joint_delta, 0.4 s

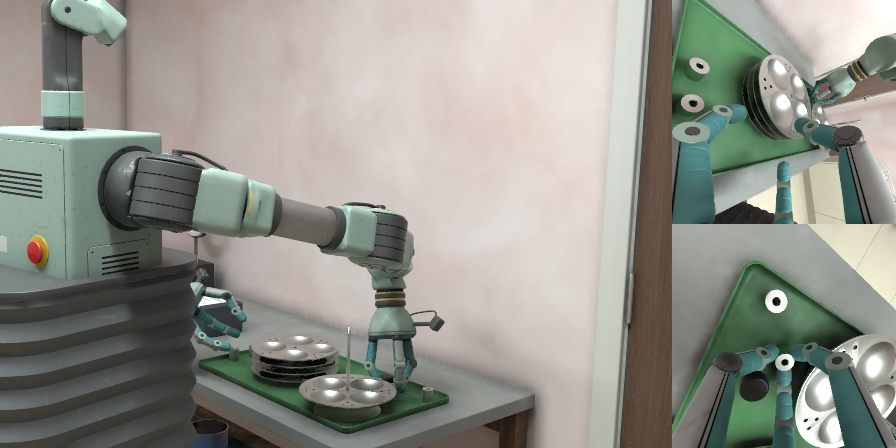R joints 75 26 -97 61 -133 107 14, 559 -274 28, -19 -22 -96, -97 22 14, 16, tips 0 -15 147, 14 8 146, -14 8 146. L joints 60 51 -99 118 -2 -21 -105, 472 61 100, 50 -76 -43, 24 -36 90, 72, tips 0 22 147, 47 -27 146, -47 -28 147. Torso joints 431. Base. Camera -832 -1182 594, 79 60 -15, 61 -79 2

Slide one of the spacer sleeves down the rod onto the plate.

R586553488632514573506484t500513493i486491491m516491490 L500500500501500499500500i500500501m500499500 B500500500
